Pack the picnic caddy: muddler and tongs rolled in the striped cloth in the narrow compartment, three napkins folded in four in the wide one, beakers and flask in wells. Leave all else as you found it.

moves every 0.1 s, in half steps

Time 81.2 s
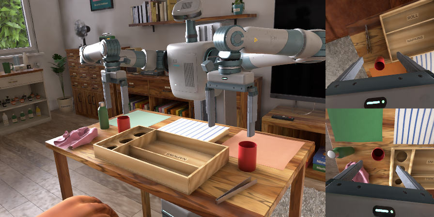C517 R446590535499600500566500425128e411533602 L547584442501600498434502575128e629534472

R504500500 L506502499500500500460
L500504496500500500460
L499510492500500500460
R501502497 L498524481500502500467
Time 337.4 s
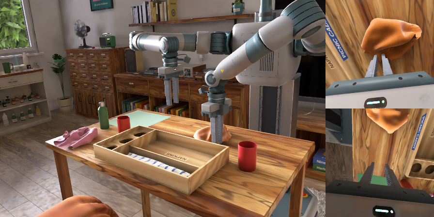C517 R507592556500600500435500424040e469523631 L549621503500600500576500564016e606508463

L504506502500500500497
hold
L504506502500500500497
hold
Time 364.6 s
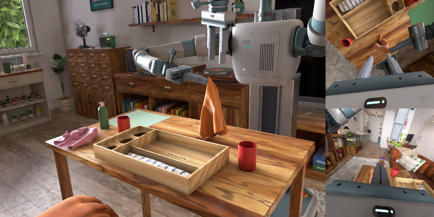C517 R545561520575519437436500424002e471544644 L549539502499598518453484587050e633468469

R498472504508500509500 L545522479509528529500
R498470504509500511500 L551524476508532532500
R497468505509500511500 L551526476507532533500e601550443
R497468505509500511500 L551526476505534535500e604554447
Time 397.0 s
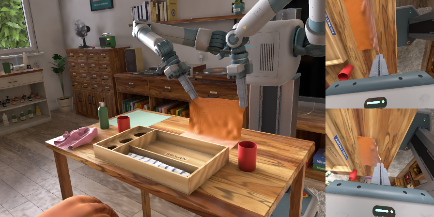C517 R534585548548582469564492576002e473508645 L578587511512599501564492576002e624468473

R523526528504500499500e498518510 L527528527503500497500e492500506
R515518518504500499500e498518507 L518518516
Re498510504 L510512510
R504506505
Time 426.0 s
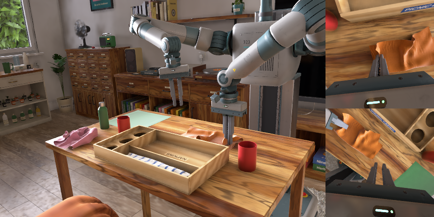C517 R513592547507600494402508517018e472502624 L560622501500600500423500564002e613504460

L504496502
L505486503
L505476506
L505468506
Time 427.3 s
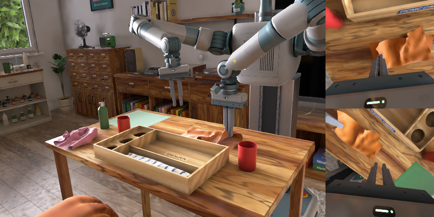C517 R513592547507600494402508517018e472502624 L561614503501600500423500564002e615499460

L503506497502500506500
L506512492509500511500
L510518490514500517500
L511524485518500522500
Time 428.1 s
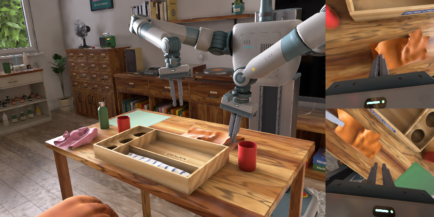C517 R513592547507600494402508517018e473502624 L562619500485598513425480563002e629506451

L503504500
hold
hold
hold
L503502500500500500520
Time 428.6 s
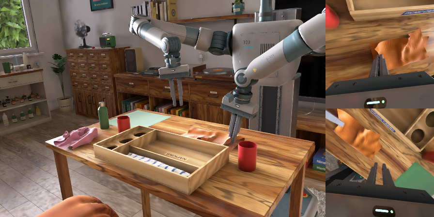C517 R513592547507600494402508517018e473502624 L562619500484598514425479563002e631507450

hold
hold
hold
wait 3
R501502502500498500500 L503496500
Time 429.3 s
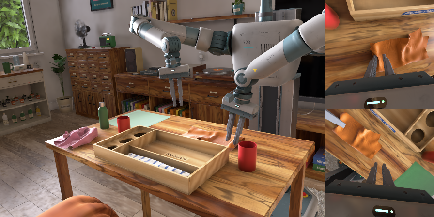C517 R513592547507600494402508517018e473502624 L562619500484598514425479563022e631507450

R500502503499496498500 L503490500
R498502507497490497500 L504474499497500500500
R495500509493484495500 L504462499496504498500
R491500515489478493500 L499452506495510497500e498448517
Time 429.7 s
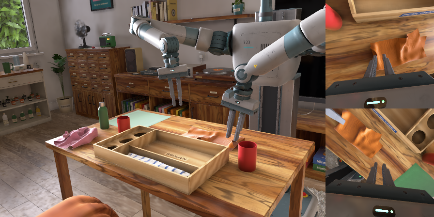C517 R512592548509599493401510511018e472503626 L563614499485598512426480564022e631505451

R488502517487474490500 L496454514493516495500
R487504519483474488500 L486464524492526496500
R487504519480474485500 L480476532492532499500
R487504519480474485500 L475484539493536501500
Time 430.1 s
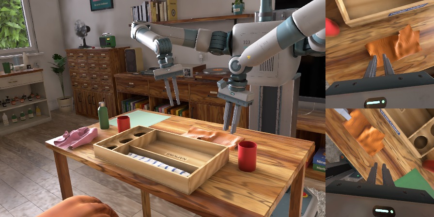C517 R510592551518597485402517495018e471509638 L560608503488599510435484575022e628499454

R487502519480474485500 L473488540493538501500
R487504516479476487500 L473490540493540501500
R487502516477476488500 L472490541493542501500
R488504517477478488500 L472490541493542501500
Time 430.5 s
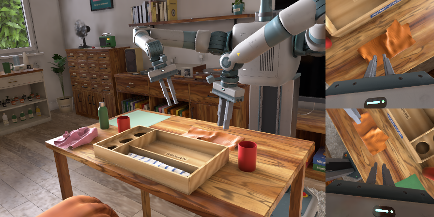C517 R508592554528593477405523478018e472517650 L555606510490599509454488588022e620498458

R487504519477478488500 L472490541493540501500e454484533
R487504519477478488500 L470490543493540501500
R487502516475478489500 L472490541493540501500
R487502516474478490500 L473492543494540499500
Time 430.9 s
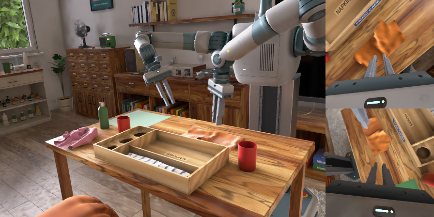C517 R505592557537587469410525463018e475523661 L550604517492599507476491597022e612496463

R490504516474478490500 L472494541494540499500
R491506515474478490500 L472498541496540501500
R493506514474480490500 L472502541496540501500
R496506511474482490500 L470506543497540503500
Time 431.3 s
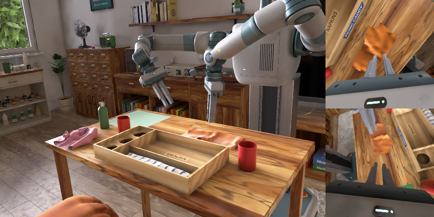C517 R503593559546580461417524449018e477527668 L545604524493600506498494600022e605498468

R498506510472482492500 L472508541497542503500
R498508510472484492500 L470510543497542503500e462506529
R498508510472484492500 L469510541497542503500
R498508510471484490500 L469510541497540503500
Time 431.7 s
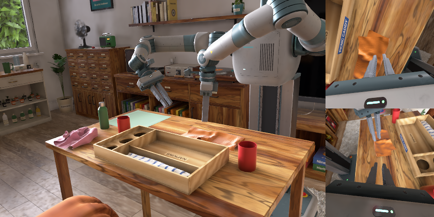C517 R503594561554570454424519438018e480531673 L540605530494600506522496597022e598500472

R498508510470484491500 L469510541497540503500
R499508508471484493500 L472510541498540504500
R499508508471486493500 L472510541498540504500
R499506508471486493500 L472510541498540504500
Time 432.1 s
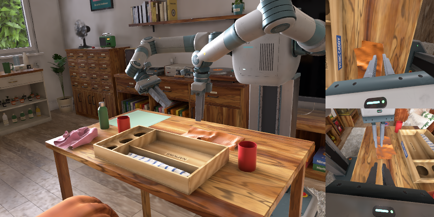C517 R502595562562559448430511429018e481533676 L535607537494600506544498590022e592504477

R498508510471488493500 L471510540497538503500
R499508508472490495500 L474510537497536503500e471506531
R501506507478492495500 L479508531497530503500
R501504504485494497500 L487506521498522501500
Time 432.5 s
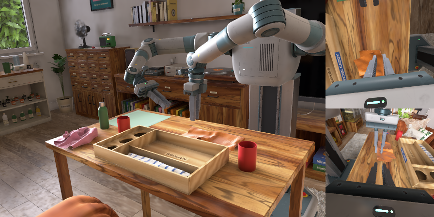C517 R501596564567549444435502424018e482535677 L530608543494600506561499579022e587506482

R501502502490496498500 L492502512500514503500
L498502507
hold
hold
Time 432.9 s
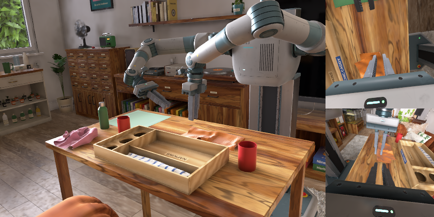C517 R501596564568547443436501424018e482536677 L529608544493600506564500576022e586507483

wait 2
L502504499499500498516
L503508497
L502516496497500497500
L502526496496500495500
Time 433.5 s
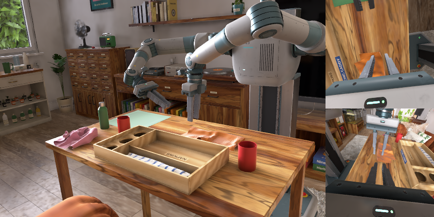C517 R501597564568547443436501424018e482536677 L530609544494600505564500576038e585508483

L502538493495500494500
L501544492494500492500
L501544492493500495500
L501538492493500495500
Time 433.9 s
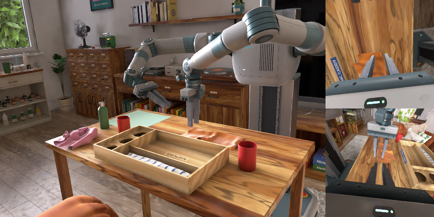C517 R501597564568547443436501424018e482536677 L529615543498600502565500576038e582512485

L502528493
L502518496497500497500
hold
hold
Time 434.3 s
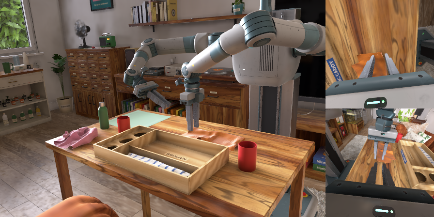C517 R501596564568547443436501424018e482536677 L529619542500600500564500576038e581514487

hold
L503506500e500490503
L503510500e500490503
L503512500
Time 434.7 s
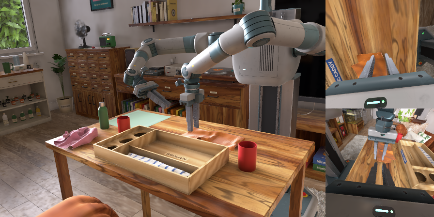C517 R501596564568547443436501424018e482535677 L529620542500600500565500576038e581514487

L503510500
L503508500
hold
hold
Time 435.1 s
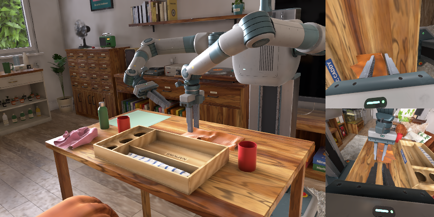C517 R501597564568547443436501424018e482535677 L529621542500600500565500576038e580515487

hold
L501502502
L501504502
L500506500
L502506499
hold
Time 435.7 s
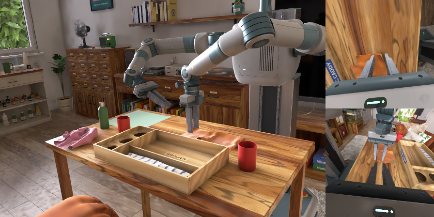C517 R501596564568547443436501424018e482535677 L529621542500600500565500576038e580515487

hold
L503504500500500500497
hold
L503504500500500500497
hold
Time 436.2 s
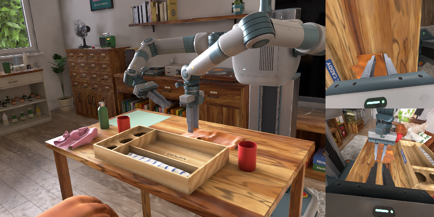C517 R501596564568547443436501424018e482535677 L529622542500600500565500576032e580515487

L503504500500500500497
hold
L503504500500500500497
hold
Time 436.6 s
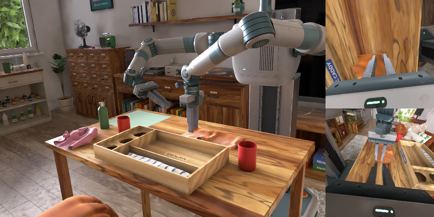C517 R501597564568547443436501424018e482535677 L529622542500600500565500576027e580515487

L504504502500500500497
hold
L504502502500500500497
hold
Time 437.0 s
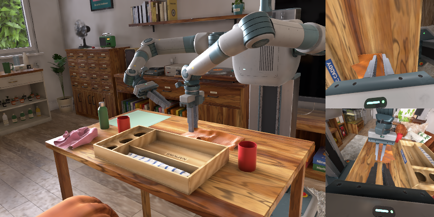C517 R501597564568547443436501424018e482535677 L529622542500600500565500576021e580515487

L503504500500500500497
hold
L503504500500500500497
hold
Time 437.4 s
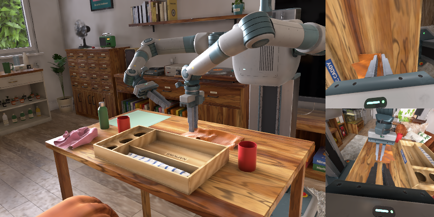C517 R501596564568547443436501424018e482535677 L529622542500600500565500576016e580515488

L503504500500498500497
hold
L503504500500500500497
hold
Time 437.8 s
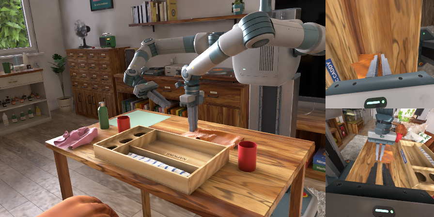C517 R501596564568547443436501424018e482535677 L529622542500600500564500577013e580515488

L502504499500500500497
hold
L502504499500500500497
hold
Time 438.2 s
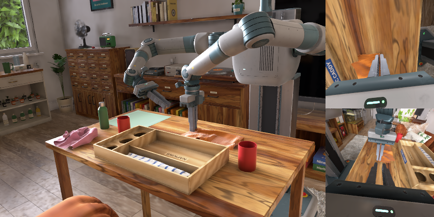C517 R501596564568547443436501424018e482535677 L529622542500600500564500577006e580515488

L502504499500500500497
hold
hold
L503500500
L502496499500500500497
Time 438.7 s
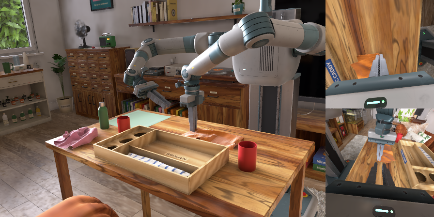C517 R501597564568547443436501424018e482535677 L529621542500600500564500577002e580515488

L502488499
L502482499
L502482499
L503486500
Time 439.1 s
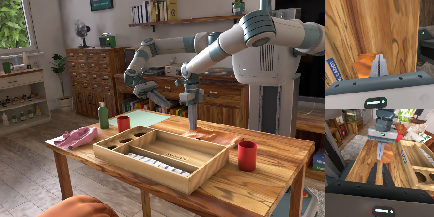C517 R501596564568547443436501424018e482535677 L529619542500600500564500577002e581514487

hold
hold
hold
hold
R503500500498500501540 L502498499
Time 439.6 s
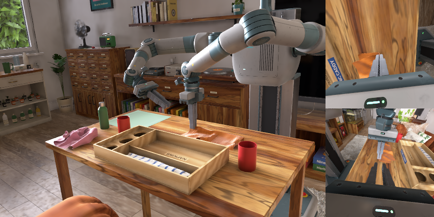C517 R501596564568547443436501424018e482535677 L529618542500600500564500577002e581513487

R503500500498500501540 L502494499501500502500
R506500498500500500531 L502482499503500503500
R507502496500500500500 L503470497504500505500
R512502493499500498500 L505454493504500505500
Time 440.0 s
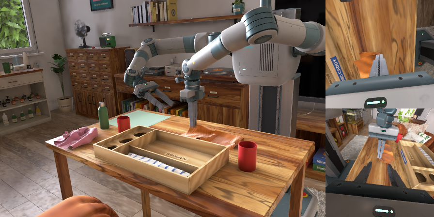C517 R502596563568547443436500423060e482535677 L529615541498600501564500577002e582512486

R512502490 L505444491505500506500e531454477
R516500484 L505438488506500508500e535452473
R517500480499500498500 L503436485508500509500e541454468
R521500475497500497500 L504434483510500510500e546462462
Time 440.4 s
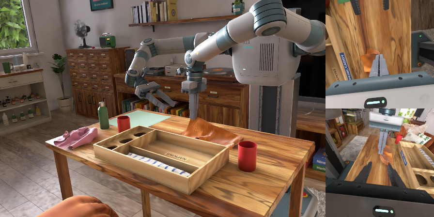C517 R504596561568546443436500423060e481536675 L529604539494600505564500577002e587505481

R520502471 L505434481510500510500e551462461
R520502468497500497500e486494473 L505436481510500512500
R520502471 L503438479510500512500
R518500472497500497500 L503444482509500511500
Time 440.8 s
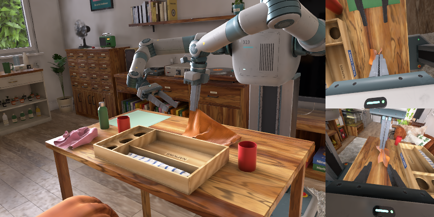C517 R507597556569544442436500423060e479536671 L530594536487599510564500577002e595500475

R515500477 L506454485508500509500
R512500483 L504468489
L503482495503500503500
R505502496 L503492497
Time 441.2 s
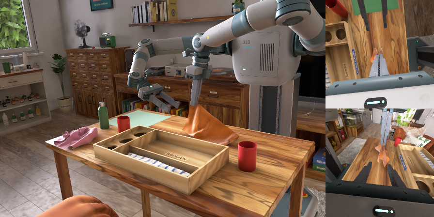C517 R508596553569543442436501423060e478536669 L530588534484598513564500577002e600498471

hold
hold
hold
hold
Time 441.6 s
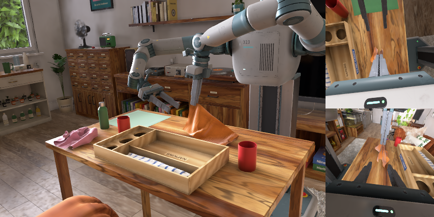C517 R508597553569543442436501423060e477536668 L530588534484598513564500577002e601498471

hold
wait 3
R503500497
R509502495
R520504486497500500500
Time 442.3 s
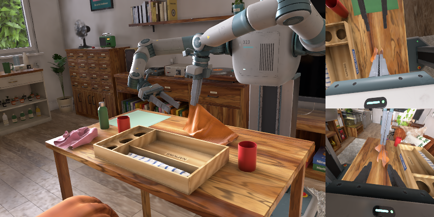C517 R509597553569543442436501423060e477536668 L530588534484598513564500577002e601498471

R531508477497500497500
R542512466
R552516459496500495500
R560518453496500495500
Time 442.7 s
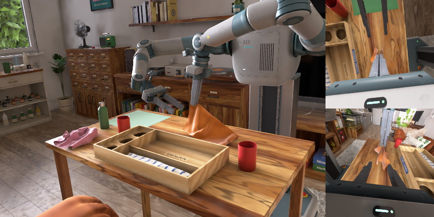C517 R514598548570541442436501423060e476537664 L530588534484598513564500577002e601498471

R563518451493500495500e483510452
R562516449
R560516450496500495500
R554516458496502495500
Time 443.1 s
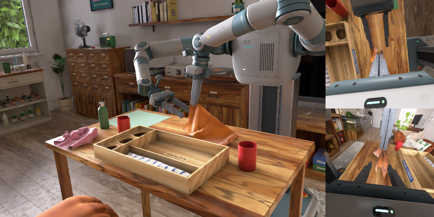C517 R524601540571537441436500423060e473540656 L530588534484598513564500577002e601498471

R546514465
R532510476
R520506483499500498500
hold
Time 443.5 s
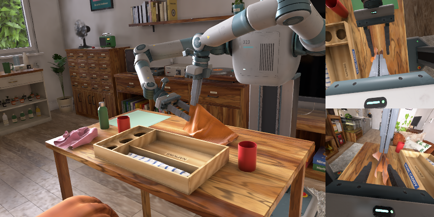C517 R530602535572535440436500424060e472543651 L530588534484598513564500577002e601498471

hold
hold
hold
R503500500500500500460
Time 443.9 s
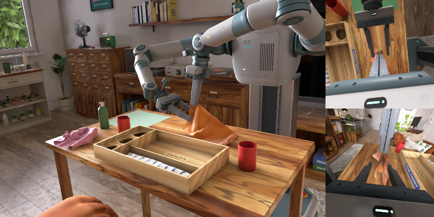C517 R530603534572535440436501423058e472543650 L530588534484598513564500577002e601498471

R503500500500500500460
R503500500500500500460
R501500502498500501490
R501502502498500501495
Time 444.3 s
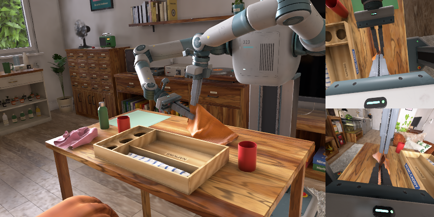C517 R530602534572534440436500423009e472543650 L530588534484598513564500577002e601498471

hold
hold
hold
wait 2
L503500500501500502518
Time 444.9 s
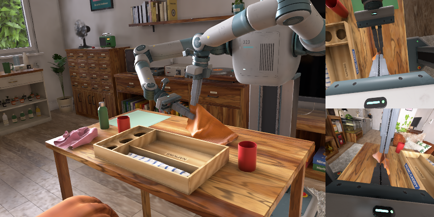C517 R530603534572534440436500423002e472543650 L530588534484598513564500577002e601498471

hold
hold
L503502500
hold
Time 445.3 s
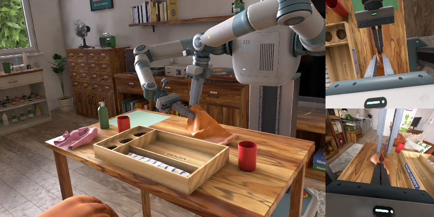C517 R530603535572534440436500423002e472543650 L530588534484598514564500577020e601498470

hold
hold
hold
R502500499 L503496500
L506488498
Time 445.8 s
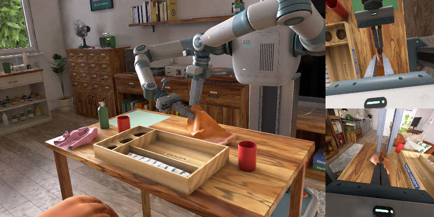C517 R530603534572534440436500423002e472543650 L530588534484598514564500577020e601498470

R502498499 L511470494501500502500
R503496500498498504500 L518456488503500503500
R504492499495496509500 L531448477504500505500
R504490499493494516500 L543448467e565464469
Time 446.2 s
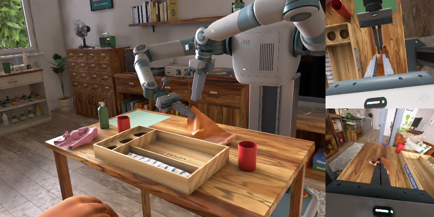C517 R530602534572535440437497423002e472543650 L533581532482597515564500577020e605496468

R503486497489492525500 L556458458
R503484497487488529500e496462495 L564466452
R503482497486486533500e495454491 L572476449
R503482497484484534500e497458490 L575480446500500500500
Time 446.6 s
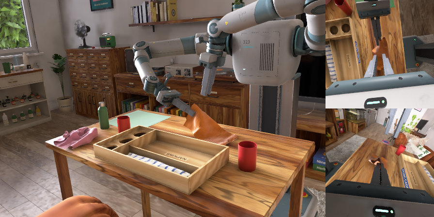C517 R531599534569543442444482420002e471538650 L543575524482597516564500577020e618492462

R503482497485482536500e495458491 L575484446
R503480497485482536500e498460488 L573484444
R503480497485480536500e497456487 L572484446
R503480497486480533500 L572482446
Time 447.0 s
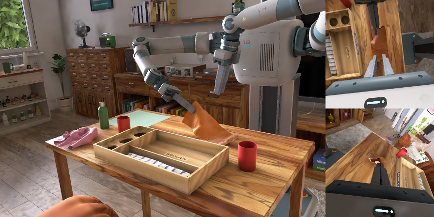C517 R531595533566551445457464417002e471533648 L554572515481597516564500577020e632491455

R505480496486478533500 L572486449
R506478495487478534500 L569490451
R505472491490478535500 L560496456499500498500
R507468489492480535500 L555500463
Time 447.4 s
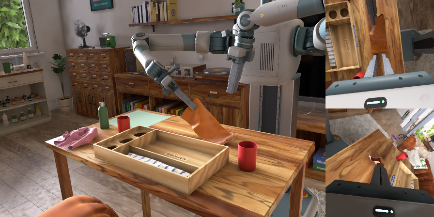C517 R531591532562560449476452416002e470526646 L565570507481597516564500577020e646492450

R508464488492478535500 L550504466497500497500e555498494
R510462487494478534500e502430459 L547508469e553496495
R510462487495476535500 L544510471497500497500e546498496
R511462485497476534500 L541508471
